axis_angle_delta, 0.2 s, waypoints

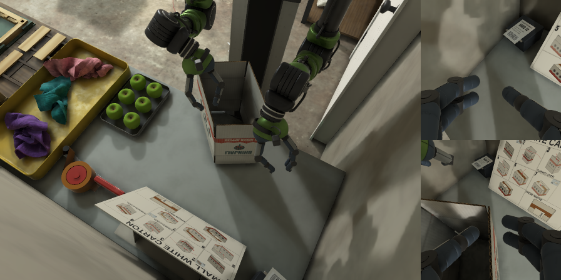R 441 -86 341, 63 39 -67, 50 -86 -4, 28, tips 0 -23 145, 12 22 147, -12 22 147. L 566 152 305, 52 44 -73, 36 -89 -28, 28, tips 0 23 145, 12 -22 147, -12 -22 147. Base. Camera 890 47 1062, -42 -12 -90, -26 97 -1

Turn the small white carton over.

right position: -0.2 0.3 -0.2; rotation: -0.26 -0.41 0.87 0.8; gripper: 2.8; thumb: 0.0 0.0 0.0; index: 0.0 0.0 0.0; middle: 0.0 0.0 0.0
left position: -3.2 0.2 5.0; rotation: 0.43 -0.73 0.54 16.6; thumb: 0.0 0.0 0.0; index: 0.0 0.0 0.0; middle: 0.0 0.0 0.0
base: 0.0 0.0 0.0
